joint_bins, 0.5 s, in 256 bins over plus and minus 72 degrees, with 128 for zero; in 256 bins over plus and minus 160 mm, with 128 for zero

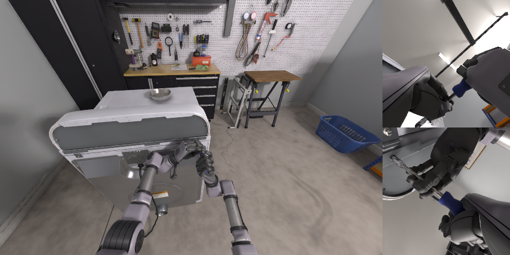R joints 28 -6 62 160 -82 93, 577 -87 965, 16 -37 92, 0 93 37, 0, tips 28 64 106, 22 41 65, 5 39 64, -11 35 59, -27 36 55. L joints 50 -4 41 123 -79 -98, 647 -55 905, 18 -98 -3, 0 3 -100, 0, tips 14 -45 123, 21 -52 126, 5 -46 123, -11 -49 121, -30 -54 109. Torso joints 262. Base. Head 0 40. Camera 244 -1 1385, 77 0 -64, 0 -100 0

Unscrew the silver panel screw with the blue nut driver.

139 139 136 81 112 128 0 128 128 128 128 128 128 128 128 128 128 128 128 128 128 128 128 128 128 128 128 128 1 128 128 128 128 128 128 128 128 128 128 128 128 128 128 128 128 128 128 128 128 128
